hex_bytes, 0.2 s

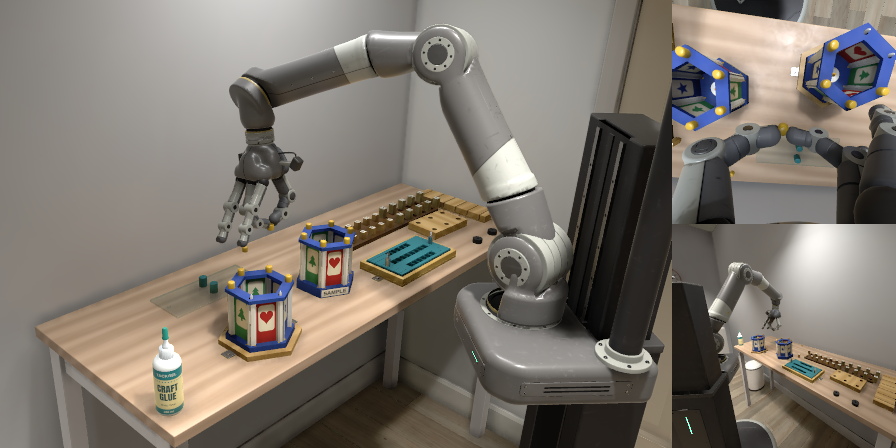R -114 599 1340, 12 98 -13, -62 -3 -79, 5, tips 0 -16 158, 30 110 169, 0 13 160, -30 110 169. Base. Camera 788, 2 40 91, 100 -4 0

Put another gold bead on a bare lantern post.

9A297F7A8800800800FFF80080E7F48008008008007E67F3800800800800800800
